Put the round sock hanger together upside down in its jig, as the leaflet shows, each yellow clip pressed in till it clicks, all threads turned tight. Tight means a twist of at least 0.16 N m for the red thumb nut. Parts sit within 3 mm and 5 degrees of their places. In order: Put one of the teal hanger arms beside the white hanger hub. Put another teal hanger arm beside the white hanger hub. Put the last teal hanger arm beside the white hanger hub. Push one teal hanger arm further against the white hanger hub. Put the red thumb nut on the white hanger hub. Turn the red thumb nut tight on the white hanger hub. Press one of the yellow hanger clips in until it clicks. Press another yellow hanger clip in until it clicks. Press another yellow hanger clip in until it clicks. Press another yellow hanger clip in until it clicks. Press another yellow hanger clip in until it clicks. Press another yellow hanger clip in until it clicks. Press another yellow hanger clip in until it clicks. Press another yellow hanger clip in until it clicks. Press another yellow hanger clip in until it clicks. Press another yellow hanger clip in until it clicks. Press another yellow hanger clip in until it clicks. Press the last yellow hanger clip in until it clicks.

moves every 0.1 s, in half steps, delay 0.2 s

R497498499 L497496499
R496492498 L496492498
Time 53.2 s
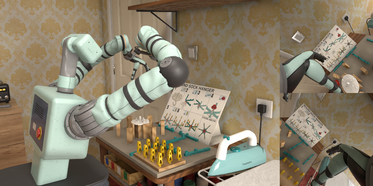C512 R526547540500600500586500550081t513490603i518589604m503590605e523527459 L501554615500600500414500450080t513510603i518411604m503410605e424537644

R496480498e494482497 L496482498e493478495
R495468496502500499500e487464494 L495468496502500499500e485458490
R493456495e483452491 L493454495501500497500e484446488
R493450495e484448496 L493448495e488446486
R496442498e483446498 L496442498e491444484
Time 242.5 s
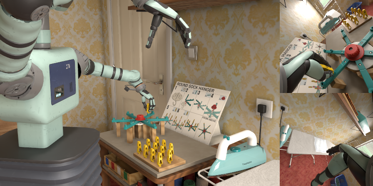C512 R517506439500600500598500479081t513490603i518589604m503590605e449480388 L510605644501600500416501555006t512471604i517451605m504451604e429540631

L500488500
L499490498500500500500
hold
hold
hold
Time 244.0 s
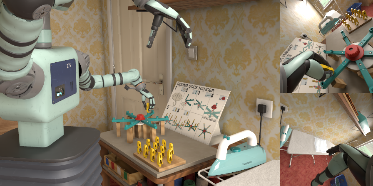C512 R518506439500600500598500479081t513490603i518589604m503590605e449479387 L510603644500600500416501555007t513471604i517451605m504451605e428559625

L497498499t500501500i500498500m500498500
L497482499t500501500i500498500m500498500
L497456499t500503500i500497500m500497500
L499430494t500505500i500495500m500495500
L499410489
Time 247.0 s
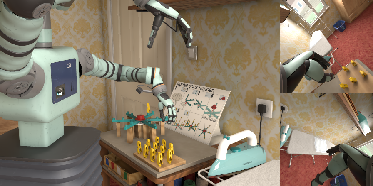C512 R518506439500600500598500479081t513490603i518589604m503590605e448479388 L526591537499600500437499578021t512478604i517444605m504444605e472547618

L502596476501514497500e492570466
L501588486501510497500
L498572492499506498500
L498556497
L497544499
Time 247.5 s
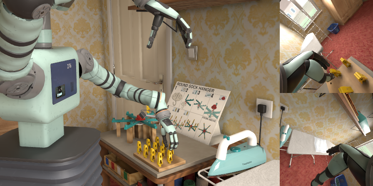C512 R518506439500600500598500479081t513490603i518589604m503590605e448479388 L527616529499600500447500585021t512478604i517444605m504444605e473566609

L497528499
L499510498
hold
hold
hold
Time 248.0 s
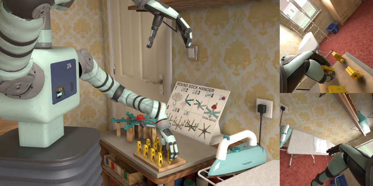C512 R518506439500600500598500479081t513490603i518589604m503590605e448479388 L527625529500600500447500585021t512478604i517444605m504444605e471571606

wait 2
L499498498t500496500i500503500m500503500
L501500497t500494500i500505500m500504500
Li500505500m500504500
Lt500495500i500505500m500504500
Lt500495500i500505500m499504500
Lt500497500i500506500m499504500
Lt500498499i500502499m499500500
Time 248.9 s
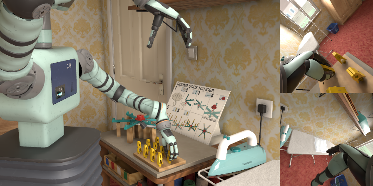C512 R518506439500600500598500479081t513490603i518589604m503590605e448479388 L527625528500600500447500585011t512472605i517449606m504448605e471572605

L498494501t501491497i500505498m500501499
L498474504t502484494i500508496m501503498
L498450508t502481493i500511496m501505498
L496436532i499511495
L494432559i499512496m500506498
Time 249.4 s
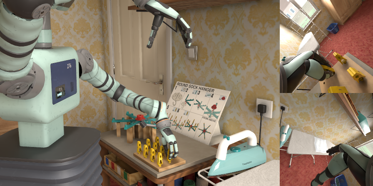C512 R518506439500600500598500479081t513490603i518589604m503590605e448479388 L527623529500600500447500585008t512471604i518451605m503450605e471570606

L493438576m500506497e475434553
L491448586e465432552
L491456593e459428549
L492462595500502500500
L493466596500504500500
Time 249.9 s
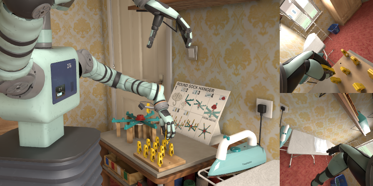C512 R518506439500600500598500479081t513490603i518589604m503590605e448479387 L526607545500600500447500585007t512470604i518451606m503450605e466554619

L491470597501508502500
L492474599503516501500
L492476599502524499500e466476513
L490478600500526500500
L490480600501526502500
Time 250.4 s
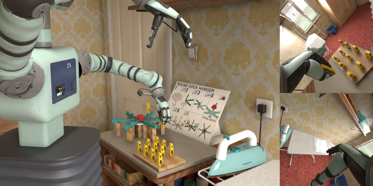C512 R518506439500600500598500479081t513490603i518589604m503590605e448479387 L524598572500600500454500589007t512470604i518451606m503450605e455535629

L491484602501526502500
L491488602501526502500
L489492601503526501500
L489496601503526501500
L491506597501524502500
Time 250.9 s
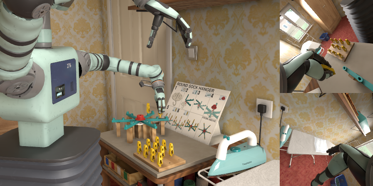C512 R518506439500600500598500479081t513490603i518589604m503590605e448479387 L523594600500600499477501597007t512470604i518451606m503450605e450534630

L491514586501522502500
L493524557503518501500
L494528526503510501500
L495518507503504501500t503483494i499512495
hold
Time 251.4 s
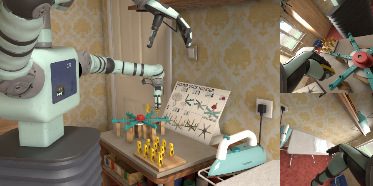C512 R518506439500600500598500479081t513490603i518589604m503590605e448479387 L521597623500600499498501600007t512470604i518451606m503450605e456539628

hold
hold
hold
hold
hold
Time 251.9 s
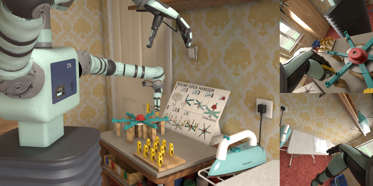C512 R518506439500600500598500479081t513490603i518589604m503590605e448479387 L521599624500600500500500600007t512471604i518452605m503450605e456541627

hold
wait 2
L496498498500496500500
L496502498500492500500
L496508498e492514498
L496512498e494524494
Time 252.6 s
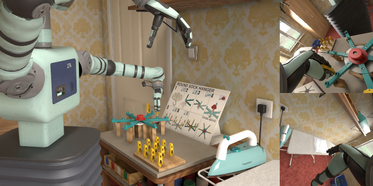C512 R518506439500600500598500479081t513490603i518589604m503590605e448479387 L521600624500600500498500600007t512471604i518452605m503450605e456541627

L496516498
L499518498
L497518499
L496520498
L497518499
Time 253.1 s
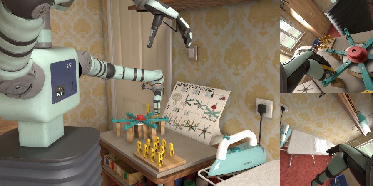C512 R518506439500600500598500479081t513490603i518589604m503590605e448479387 L521604624500600500496500600007t512471604i518452605m503450604e456545626

L498514501500498500500
L498500501
L497490499
L497490499
L497490499
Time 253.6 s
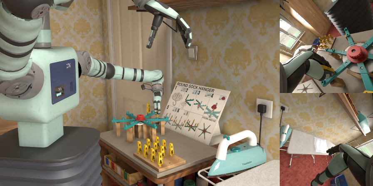C512 R518506439500600500598500479081t513490603i518589604m503590605e448479388 L521604624500600500495500600007t512471605i518453605m504451604e456546626

hold
hold
hold
hold
L499500498t502486495i499508497m500504499
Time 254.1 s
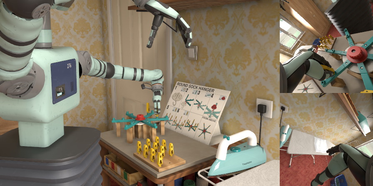C512 R518506439500600500598500479081t513490603i518589604m503590605e448479387 L521603624500600500495500600007t512471605i518453605m503451604e455545627

L499502498t500495499i500503499m500501500
Lt500501500i500499500m500499500
L496492498t500501500i500499500
L496472498t500502500i500498500m500498500
L499446498t500502500i500498500m500497500
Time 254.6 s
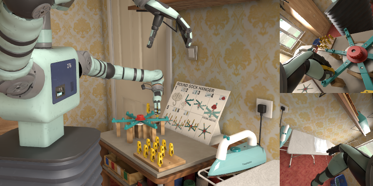C512 R518506439500600500598500479081t513490603i518589604m503590605e448479387 L521604624500600500495500600010t512473605i518451605m503450605e455545627

L503422498t500505500i500494500m500494500
L509406492i500494500
L514400480500498500500t501503500e506460503
L518404467498494501500i499498500e507468500
L517420444498492501500i499499500e503478501
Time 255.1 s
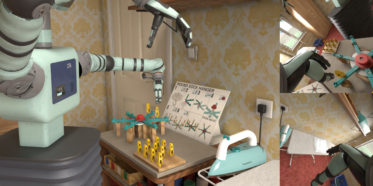C512 R518506439500600500598500479081t513490603i518589604m503590605e448479387 L523585623501600500495500600021t512478605i518445605m503444605e455536629

L515436425500490500500e498488501
L511460411500486500500m500500501
L508482401497486499500
L505502396497486499500
L502514395499484498500
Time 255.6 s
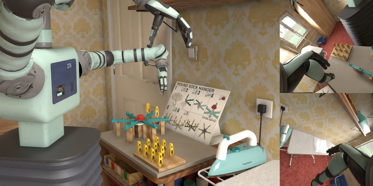C512 R518506439500600500598500479081t513490603i518589604m503590605e448479388 L527569605500600501485499599022t513479605i518444605m503443605e455530629

L500526399499486498500
L498534400497486499500
L494538402497486499500
L494542404497486499500
L492544405498488497500
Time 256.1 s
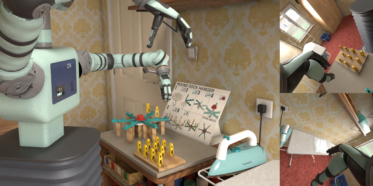C512 R518506439500600500598500479081t513490603i518589604m503590605e448479388 L528575577499600501472499596022t513479605i518444605m503443606e457533628

L490548406498488497500
L489552407497488499500
L490554409497488499500e532566468
L486556411499488498500e528572464
L484558415499488498500
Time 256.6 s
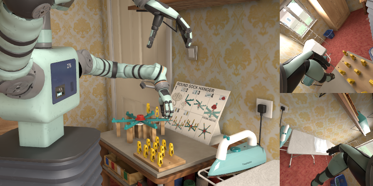C512 R518506439500600500598500479081t513490603i518589604m503590605e448479388 L526589552499600501460499592022t513479605i518444605m503443606e464544624

L482560416499488498500
L478562418499490498500
L471566425499492498500
L467568434499492498500
L473562458
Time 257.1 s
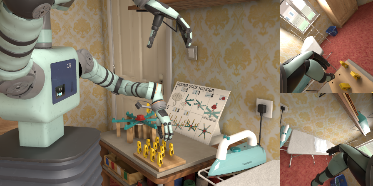C512 R518506439500600500598500479081t513490603i518589604m503590605e448479388 L521607529499600500451499587022t513479605i518444605m503443606e470563612

L480556481e474544475
L487548494
L495536499
L498520501
hold
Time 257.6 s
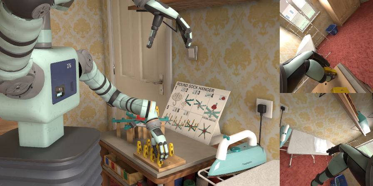C512 R518506439500600500598500479081t513490603i518589604m503590605e448479388 L516623522500600500448500586022t513479605i518444605m503443606e466577604

hold
hold
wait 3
L500500500t500493500i500505500m500506500
L502502499
Lt500493500i500505500m500506500
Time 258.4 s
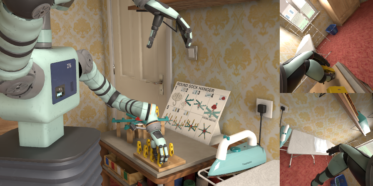C512 R518506439500600500598500479081t513490603i518589604m503590605e448479388 L516625522500600500448500586022t513478605i518444605m503443606e465578603

Lt500493500i500506500m500506500
Lt500493500i500506500m500506500
Lt500495498i500502499m500502499
Lt501488495i500505497m500503497
L498494501500498500500t502481492i499509495m500505496
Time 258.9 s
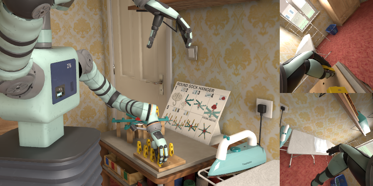C512 R518506439500600500598500479081t513490603i518589604m503590605e448479388 L516625522500600500448500586008t513472606i518450606m503451607e465578603

L502472503500494500500t502480492i499511496m501506497
L506446510502490499500t501482493i499512496
L510428533502480499500i500512496
L509424560500470500500m500507497
L502430580500466500500
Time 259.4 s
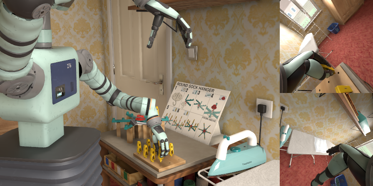C512 R518506439500600500598500479081t513490603i518589604m503590605e448479388 L518617524500600500443500582007t513470605i517450605m504451605e466576604

L497440592500464500500e458446559
L491452597500464500500e446442559
L485460603500464500500e438434556
L482466605500466500500e429432550
L481470603501466502500e425434543
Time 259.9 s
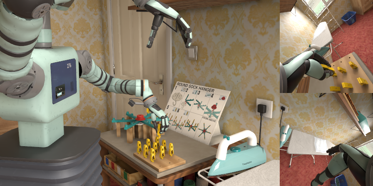C512 R518506439500600500598500479081t513490603i518589604m503590605e448479387 L518601548500600500419501559007t513470605i518450605m504451605e457561619

L477474605501464502500e421440531
L475478606502464499500e415452521
L475480606502464499500e414470510
L474484607503464501500e416484502
L469488607503464501500
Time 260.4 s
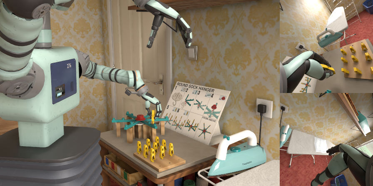C512 R518506439500600500598500479081t513490603i518589604m503590605e448479388 L513594577500600499404501530007t513470605i518450605m504451605e436545630

L469490607503464501500
L469490607503464501500
L467492607503464501500
L464496606502464499500e441510481
L462500607502464499500e446536473
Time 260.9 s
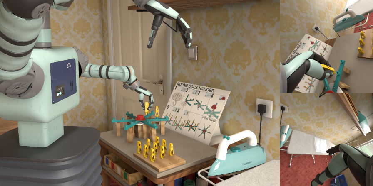C512 R518506439500600500598500479081t513490603i518589604m503590605e448479388 L505591606500600500400500496007t513470605i518450605m504450605e414542629

L458504607503462501500e456532475
L455508602501464502500e462522478
L450514593501464502500e465538471
L447522581503466501500e468544468
L455528551503476501500
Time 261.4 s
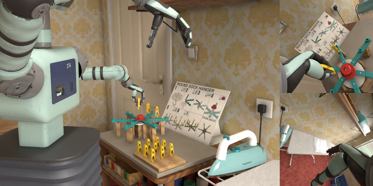C512 R518506439500600500598500479081t513490603i518589604m503590605e448479388 L495593634500600499407500464007t513470605i518450605m504450605e401547623

L468530521503486501500
L482518505
L496502500500498500500
L499498498500498500500
hold
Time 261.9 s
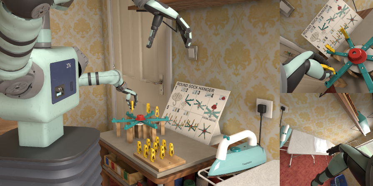C512 R518506439500600500598500479081t513490603i518589604m503590605e448479388 L487599644500600500414500449007t513470605i518450605m504450605e395555617

hold
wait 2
L500496500497500502500
L503494501494500506500
L503494501494500506500
L500498500494500506500
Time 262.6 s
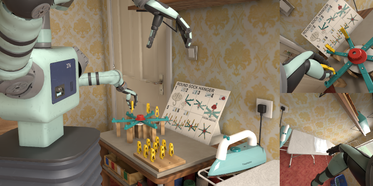C512 R518506439500600500598500479081t513490603i518589604m503590605e448479388 L487599644499600499414499449007t513470605i518450605m504450605e395554618

L500504500
L499508498
L499510498
L499508498
L499502498
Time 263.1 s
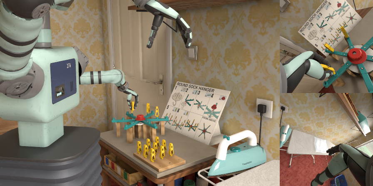C512 R518506439500600500598500479081t513490603i518589604m503590605e448479388 L488601644495600495414493449007t513470605i518450605m504450605e397553620

L499500498
Lt503483493
hold
hold
hold
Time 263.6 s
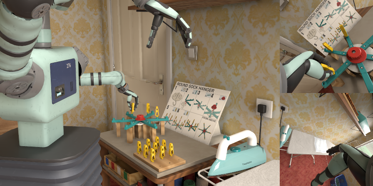C512 R518506439500600500598500479081t513490603i518589604m503590605e448479388 L488602644495600495414493449007t513470605i518450605m504451605e398554619

L498496497
hold
hold
hold
L501494497t501491497i499506498m500503499
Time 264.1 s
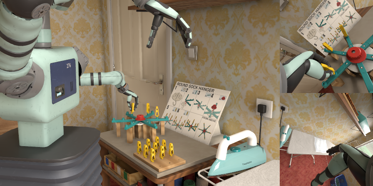C512 R518506439500600500598500479081t513490603i518589604m503590605e448479388 L488602644495600495414493449007t513470604i518450605m504451605e398554619

Lt500501500i500501500m500501500
L498494497i500499500m500499500
Lt500501500i500498500m500498500
Lt500501500i500497500m500497500
Lt500502500i500497500m500497500
L497496499502502496500t500508500i500492500m500492500
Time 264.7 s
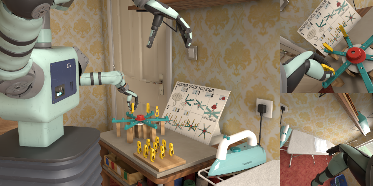C512 R518506439500600500598500479081t513490603i518589604m503590605e448479388 L488602644495600495414493449010t513472605i518449606m503449605e398554619

L496496498506502494500t500509500m500492500
L496498498506502494500
L496498498506502494500m500497500
L498496497505502497500i500499500
hold
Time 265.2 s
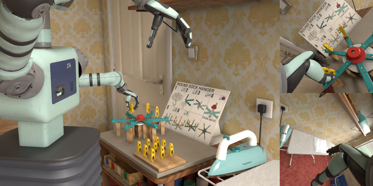C512 R518506439500600500598500479081t513490603i518589604m503590605e448479388 L488602644498600498413498450027t513481605i518440606m503441605e396555618

hold
hold
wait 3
L497500499t500494500i500506500m500505500
L495502499
L495500499t500494500i500506500m500505500
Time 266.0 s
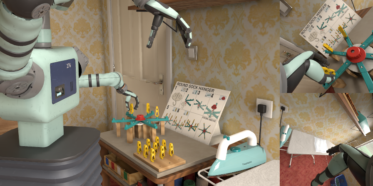C512 R518506439500600500598500479081t513490603i518589604m503590605e448479388 L488602644500600500413500451029t513482605i518440606m503440605e395556617

Lt500495500i500506500m500506500
Lt500495500i500506500m500506500
Lt500495500i500506500m500506500
Lt500495500i500501500m500506500
Lt500500499i500500499m500506499
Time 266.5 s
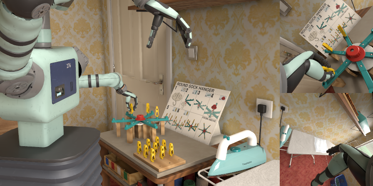C512 R518506439500600500598500479081t513490603i518589604m503590605e448479388 L487603644500600500413500451012t513473605i518449606m503449606e395556616

Lt500500499m500506499
L499494498t500493498i500507498m500501499
L499484498t501485496i499510498m500502499
L499474498t501483495i499510497m500502498
L499480498m501504497
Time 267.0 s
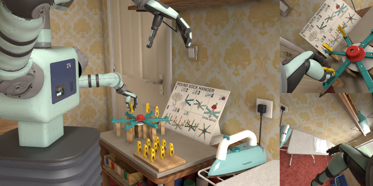C512 R518506439500600500598500479081t513490603i518589604m503590605e448479388 L487602644500600500413500451008t513473605i518450605m503453606e395556616

Lt501488496m501506497
hold
hold
hold
hold
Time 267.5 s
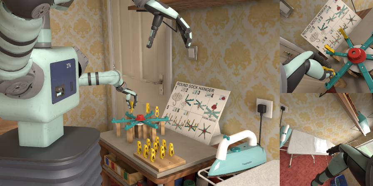C512 R518506439500600500598500479081t513490603i518589604m503590605e448479388 L487599644500600500413500451005t513470604i518452605m504452605e395554617

hold
L498498497501500497500
L497500495501500495500
L498504497501500495500
L499508498
L497510499
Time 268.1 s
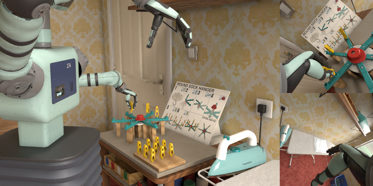C512 R518506439500600500598500479081t513490603i518589604m503590605e448479388 L487600644502600501413502451005t513470604i518452605m504453605e394555616

L499508498
hold
L499498498t499488496
hold
hold
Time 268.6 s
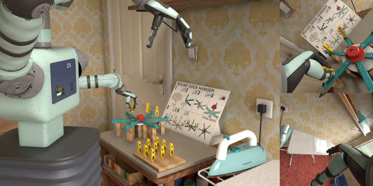C512 R518506439500600500598500479081t513490603i518589604m503590605e448479388 L487603644503600501413503451005t513470604i518452605m504453605e394558615

L499494498t500491497i500506498m500504498
Lt500497499i500502499m500502499
Lt500501500i500499500m500499500
Lt500501500i499498500m500499500
Lt500502500i500498500m500498500
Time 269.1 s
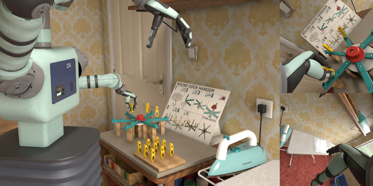C512 R518506439500600500598500479081t513490603i518589604m503590605e448479388 L487603643503600501413503451006t513471605i518452605m503452606e394557615

Lt500502500i500498500m500498500
L497494499501498502500t500505500i500494500m500493500
L497494499499496503500t500509500i500490500m500489500
L498496501498496504500
hold
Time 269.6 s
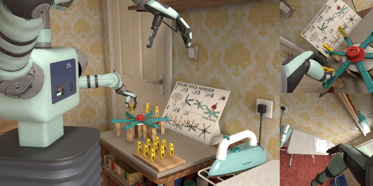C512 R518506439500600500598500479081t513490603i518589604m503590605e448479388 L487602644502600501414502450016t513475605i518447605m503446606e394557615

hold
hold
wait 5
Lt500494500i500505500m500506500
L499498498
Lt500494500i500505500m500506500
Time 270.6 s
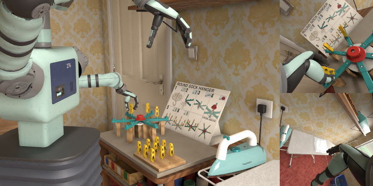C512 R518506439500600500598500479081t513490603i518589604m503590605e448479388 L487602644500600500414501449029t513482605i518440605m503439606e394557616

L499498498t500495500i500505500m500506500
Lt500495500i500505500m500506500
Lt500495500i500505500m500506499
Lt500495500i500505500m500506499
Lt500499500i500505500m500506500
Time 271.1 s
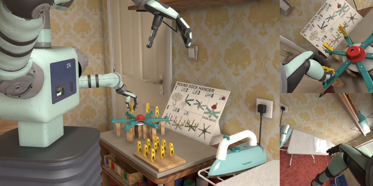C512 R518506439500600500598500479081t513490603i518589604m503590605e448479388 L487603644500600500414501449011t513473605i518448605m503449606e394557616

Lt500496498i499502499m500501499
L497494499t501489496i499505498m501502498
L497484499t502482493i499508496m501503497
L499474498t501482493i499510496m501505497
L499480498t501484494m500507497
